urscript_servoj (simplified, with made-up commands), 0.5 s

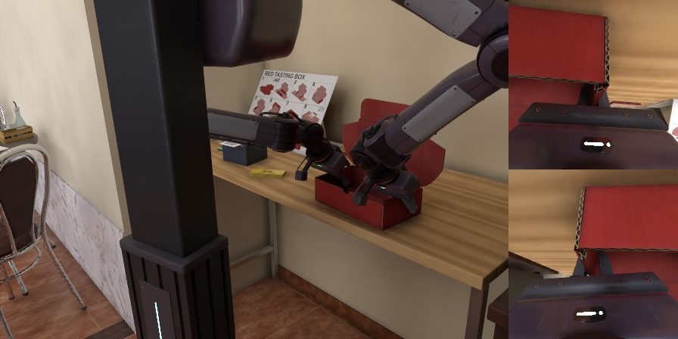R joints 31 53 -97 103 21 -63 90, 401 -251 35, 57 -25 -79, 31 95 -8, 18. L joints -1 0 -42 79 20 -41 4, 475 -46 34, 59 -20 -78, 32 95 1, 9. Torso joints 889. Base. Camera -561 -536 481, 75 58 -33, 59 -80 -6
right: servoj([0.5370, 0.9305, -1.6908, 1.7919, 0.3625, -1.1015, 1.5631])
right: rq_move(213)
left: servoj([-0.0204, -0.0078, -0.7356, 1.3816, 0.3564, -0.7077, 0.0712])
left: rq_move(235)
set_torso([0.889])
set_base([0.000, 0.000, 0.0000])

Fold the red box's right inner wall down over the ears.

right: servoj([0.5185, 0.9639, -1.6790, 1.8039, 0.3701, -1.0518, 1.5804])
right: rq_move(238)
left: servoj([-0.0253, -0.0051, -0.7281, 1.3903, 0.3484, -0.7115, 0.0746])
left: rq_move(240)
set_base([0.000, 0.000, 0.0004])
